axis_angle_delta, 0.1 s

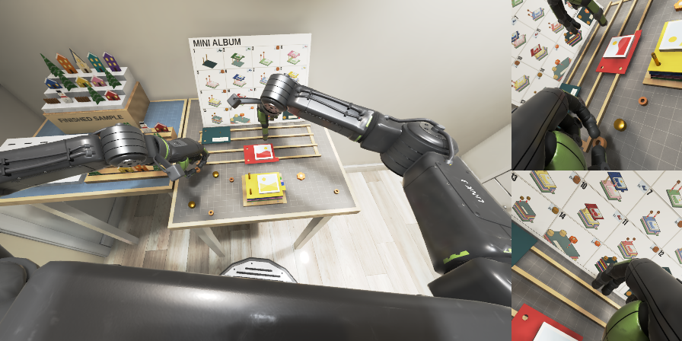R 568 21 94, -1 -1 -100, 98 17 -1, 75, tips 15 2 124, 24 91 126, 6 92 125, -10 41 66, -21 39 59. L 383 206 84, 0 0 -100, -87 49 0, 3, tips 18 -34 106, 20 -58 108, 7 -45 62, -10 -43 56, -22 -42 51. Base. Head 5 57. Camera 93 8 547, 55 5 -84, 9 -100 0

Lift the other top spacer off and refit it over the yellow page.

right position: 0.0 0.0 0.0; rotation: -0.20 -0.83 -0.53 0.1; gripper: 7.5; thumb: 0.0 0.1 0.0; index: 0.0 0.0 0.0; middle: 0.0 0.0 0.0; ring: 0.0 0.0 -0.1; little: 0.0 0.0 0.0
left position: 0.2 -0.4 0.0; rotation: -0.16 0.16 0.98 0.3; gripper: 0.0; thumb: 0.1 -0.5 -0.2; index: 0.0 0.7 -0.4; middle: 0.0 0.0 0.0; ring: 0.0 0.0 0.0; little: 0.0 0.0 0.0
base: 0.0 0.0 0.0
